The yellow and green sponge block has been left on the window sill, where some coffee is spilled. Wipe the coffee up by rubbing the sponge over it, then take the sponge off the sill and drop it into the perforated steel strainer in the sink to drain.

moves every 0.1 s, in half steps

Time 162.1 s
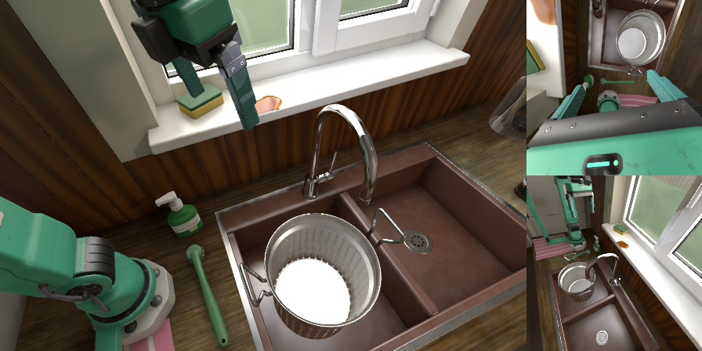C549 R484547322516598507569494427110

hold
R498502505497486499500
R495504513495464498500
R491506525491432495500
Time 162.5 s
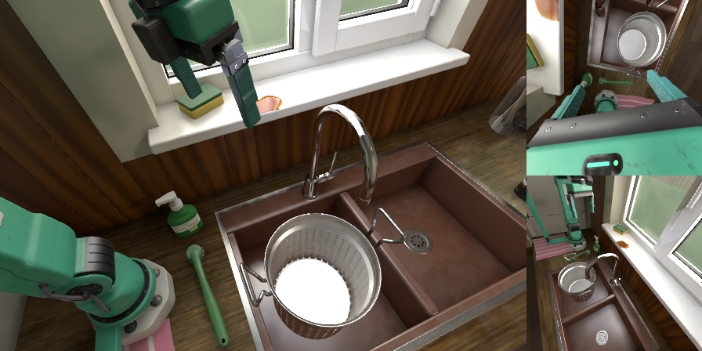C549 R484548323516598508575493435110

R487510536487402490500
R482512544484378487500
R479514550481364486500
R477514555480356484500
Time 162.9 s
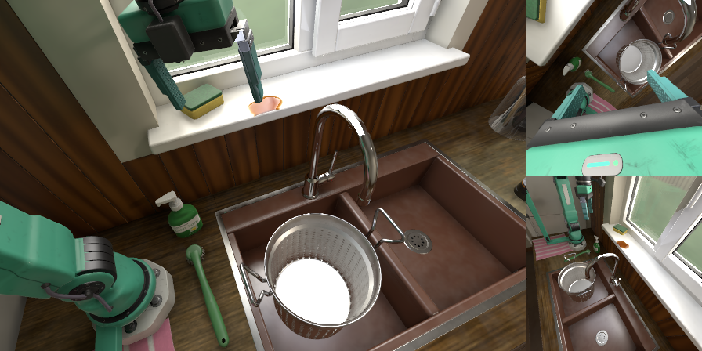C549 R481550329517598510599484494110

R476514558480352484500
R476514558480350482500
R476516558480350482500
R476516558480352482500
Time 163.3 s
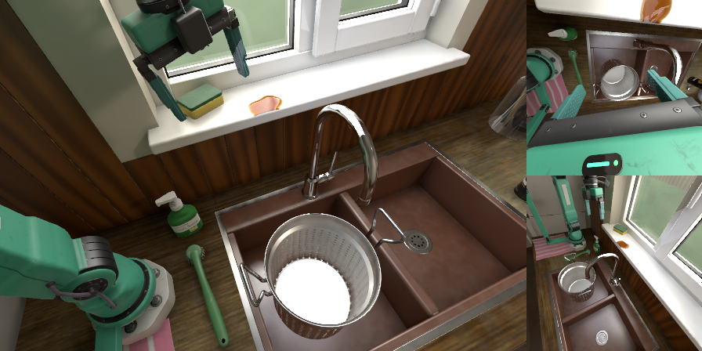C549 R478552338516598513570479569110

R476516558481352480500
R476514558481352480500
R476514558480350478500
R476514558480350478500
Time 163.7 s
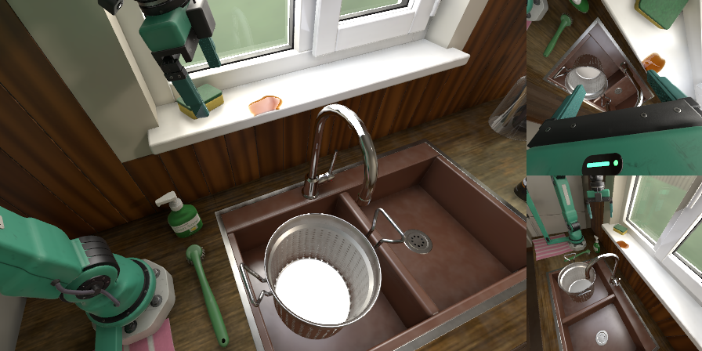C549 R475554347516598515496485599110

R475516556481352475500
R475514554481354475500
R477514553483356475500
R477514553483358475500
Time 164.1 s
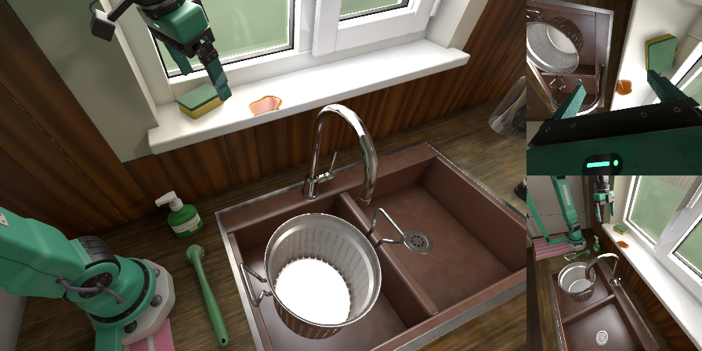C549 R471557355515597518425500566110

R478514552483358475500
R478514552482358473500
R478514552482358473500
R477514553483358470500
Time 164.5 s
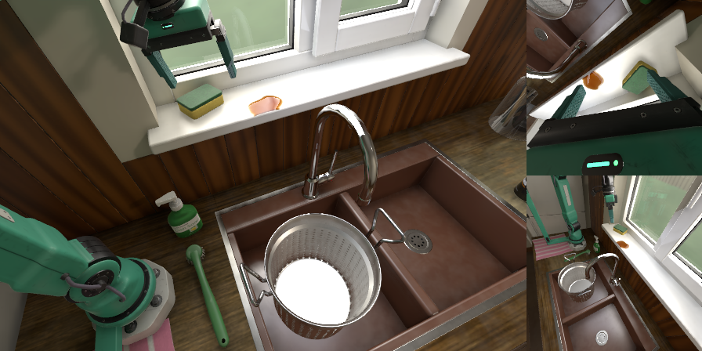C549 R468559363514597520401516495110

R477514553483358470500
R477514553485360469500
R477514553485362469500
R478514550486370471500
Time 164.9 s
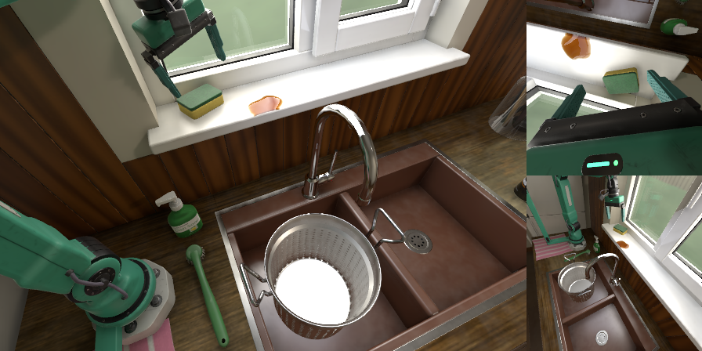C549 R465561370514596523430526434110

R481512547487378473500
R481510543489390474500
R483510537490404476500
R485508532492420480500
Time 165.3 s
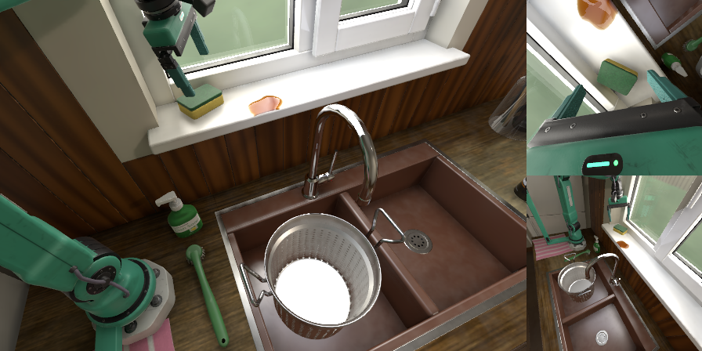C549 R462563378513596525492526404110

R488506524494436485500
R492504516495454489500
hold
hold
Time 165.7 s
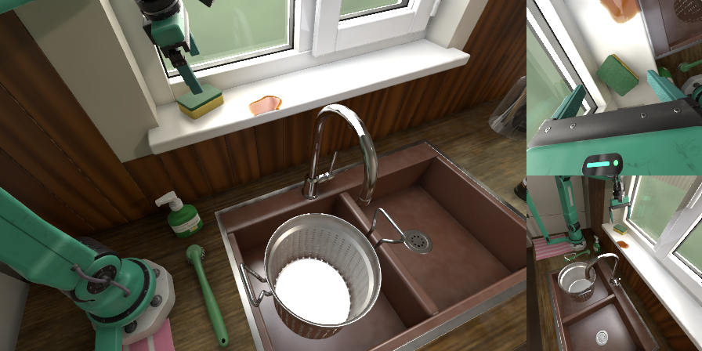C549 R460563380512596525517523404110

R499500503
hold
hold
R498508501500486496486
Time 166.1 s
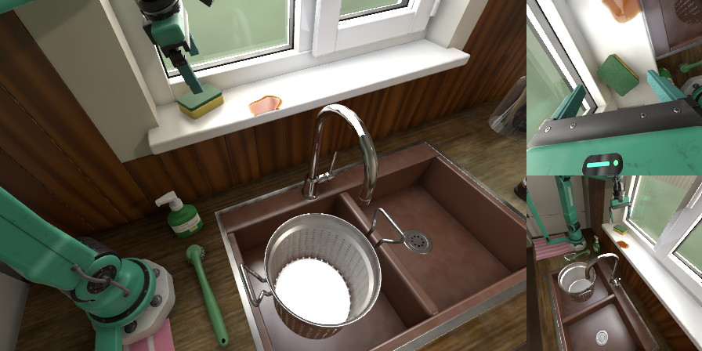C549 R460564381512596525518523404110

R496518502499472492473
R493524503499460487500
R491528504498456486500
R491528504498454486500
